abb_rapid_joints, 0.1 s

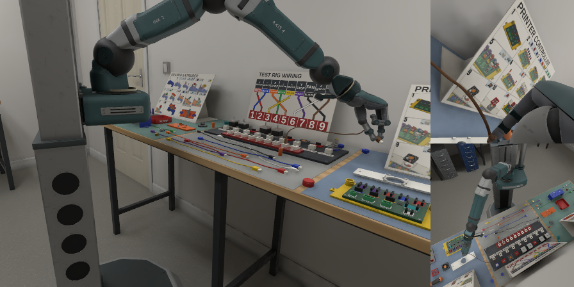R joints 36 55 74 -1 -16, 684 -443 130, 14 -31 -94, 89 -37 25, 0, tips 15 37 125, 16 57 126, 6 45 65. Torso joints 641. Base. Camera -56 -866 297, 45 85 -27, 88 -46 3
MoveAbsJ [35.8,54.6,73.6,-1.5,-16.3], vmax, fine, tool0;
g_MoveTo 0.0;
Set_thumb [14.8,36.9,124.7];
Set_index [15.7,57.5,126.4];
Set_middle [6.5,44.5,65.0];
Set_torso [641.5];
Set_base [0.0,0.0,0.0];

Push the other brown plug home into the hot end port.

MoveAbsJ [34.6,53.2,77.2,-4.8,-6.1], vmax, fine, tool0;
g_MoveTo 0.1;
Set_thumb [15.7,44.8,122.2];
Set_index [16.8,49.3,123.7];
Set_middle [6.5,44.1,65.0];
